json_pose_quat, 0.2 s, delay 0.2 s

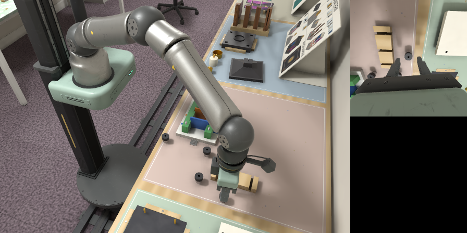R 642 -327 63, 0 0 -100, 10 -99 0, 46. Camera 661 -758 754, -25 66 -71, 94 33 -2
{"arm": {"position": [0.642, -0.327, 0.063], "rotation": [0.000, -0.999, -0.051, 0.000], "gripper": 0.046}}

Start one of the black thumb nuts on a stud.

{"arm": {"position": [0.642, -0.327, 0.060], "rotation": [0.000, -0.999, -0.051, -0.001]}}
